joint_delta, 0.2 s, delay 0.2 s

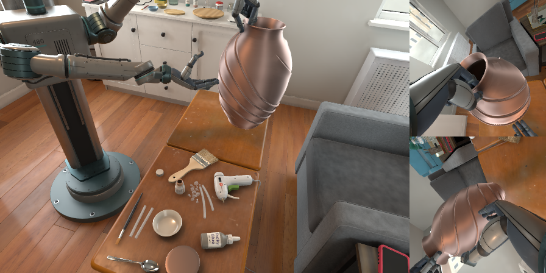R joints 98 -14 74 64 -16 17 104, 569 391 287, 30 81 51, 38 38 -84, 93, tips 15 -10 122, 21 103 119, 4 107 122, -13 106 120, -28 101 98. L joints 147 30 22 47 -38 -99 83, 614 486 418, -2 0 -100, -49 -87 1, 0, tips 15 -45 119, 24 -59 122, 7 -59 124, -8 -29 64, -17 -31 57. Torso joints 620. Camera 1169 -124 661, -57 49 -65, 62 78 5

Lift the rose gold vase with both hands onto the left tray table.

R536534499622499596472500t501501500i500500500m500493502r500500500l500500500 L629530463654488491556500t507465473i494526489m497526484r500500499l501500501 T501
